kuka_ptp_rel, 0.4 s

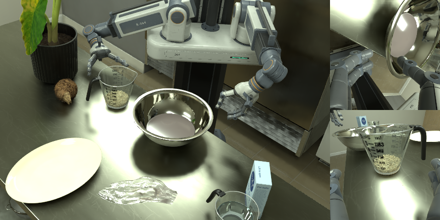R joints 95 67 9 68 -111 -29, 235 -469 91, 90 39 -18, 39 -92 -1, 126, tips 0 -85 140, 12 84 141, -12 84 141. L joints -4 95 116 35 -97 88, 561 -3 151, -9 -56 -82, -14 -81 57, 42, tips 0 30 146, 12 -29 147, -12 -29 147. Torso joints 696. Camera 1806 -327 1144, -78 6 -63, 2 100 7

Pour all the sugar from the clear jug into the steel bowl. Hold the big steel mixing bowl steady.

R: PTP_REL {A1 -1.20, A2 -4.46, A3 8.0, A4 0.70, A5 2.77, A6 -4.22}
L: GRIP(41.7)
